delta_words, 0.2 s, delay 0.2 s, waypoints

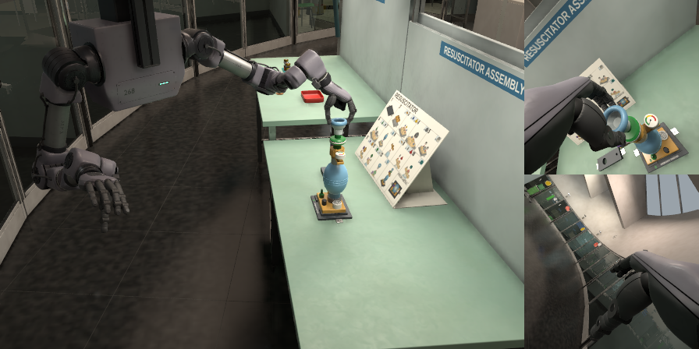R -359 574 918, 25 65 -71, 58 -69 -43, 96, tips 15 -12 123, 26 105 124, 5 106 125, -16 106 122, -40 102 103. L 250 567 1514, 0 100 1, -100 0 -6, 47, tips 16 -15 124, 23 -77 125, 5 -78 125, -12 -43 56, -28 -40 51. Base. Camera 916, -1 45 89, 100 2 0

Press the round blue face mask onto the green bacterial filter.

R right 0 tipaway 0 L left 1 down 3 tipaway 0 close 14t505457485i498522495m500521494r500501500l500500500 B500500500
